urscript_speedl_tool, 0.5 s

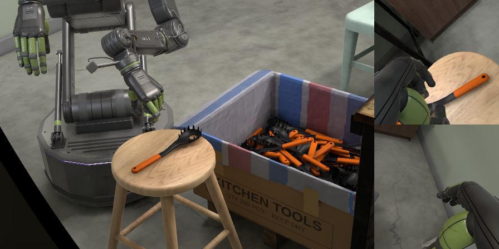R -404 610 1333, -1 100 0, 8 0 -100, 96, tips 15 -12 123, 21 106 124, 4 106 125, -13 107 122, -28 104 102. L -169 816 1346, 0 100 0, -70 0 72, 19, tips 17 -23 107, 17 -71 108, 6 -44 74, -10 -40 66, -21 -39 60. Camera 1379, -4 53 85, 100 7 0

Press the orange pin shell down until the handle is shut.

halt
